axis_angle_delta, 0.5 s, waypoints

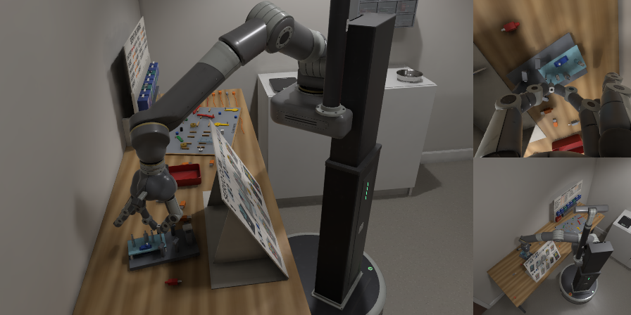R 181 685 944, 6 2 -100, 96 29 7, 7, tips 0 -17 175, 30 105 172, 0 13 177, -30 99 175. Base. Camera -486 1220 1611, 52 -70 -50, -81 -58 -4

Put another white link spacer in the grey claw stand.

position: 0.0 0.0 -2.4; gripper: 0.0; thumb: 0.0 0.8 -0.4; index: 0.0 0.3 -0.2; middle: 0.0 -1.2 -0.5; ring: 0.0 -0.2 0.1
